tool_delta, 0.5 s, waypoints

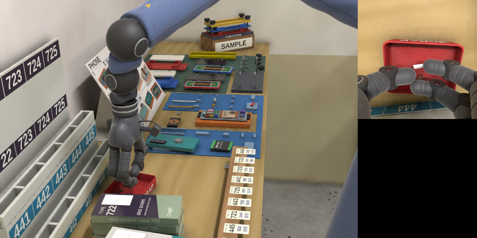R -138 617 1016, 0 100 0, -38 0 -93, 0, tips 0 -14 160, 15 17 162, -15 1 156. Camera 657, -1 41 91, 100 4 0

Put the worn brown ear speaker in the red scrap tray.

R499502515500500500499t500510494i500483490m500500500
